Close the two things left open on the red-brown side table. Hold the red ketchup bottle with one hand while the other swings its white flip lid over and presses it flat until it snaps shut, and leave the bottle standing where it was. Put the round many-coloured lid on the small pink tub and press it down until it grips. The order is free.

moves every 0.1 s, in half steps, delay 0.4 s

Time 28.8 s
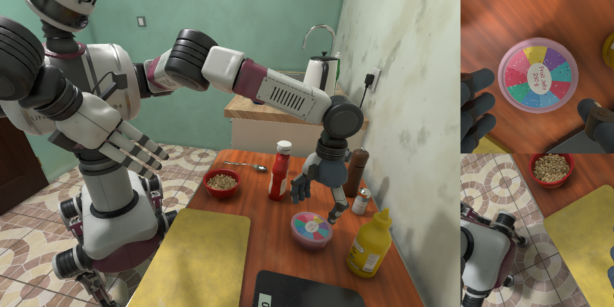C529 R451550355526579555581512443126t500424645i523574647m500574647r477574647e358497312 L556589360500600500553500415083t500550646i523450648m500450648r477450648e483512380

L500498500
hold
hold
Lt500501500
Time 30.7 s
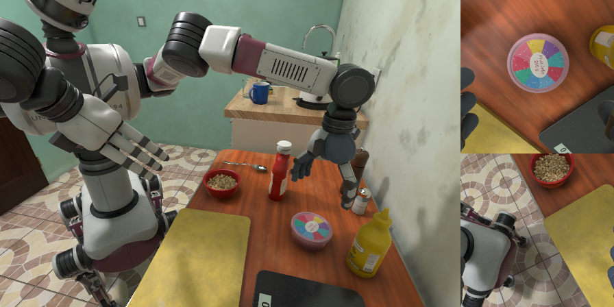C529 R452551355526579555581513443126t500424645i523574647m500574647r477574647e358497312 L556577360500600500553500415110t500565645i523438647m500438647r477438647e482504382

done
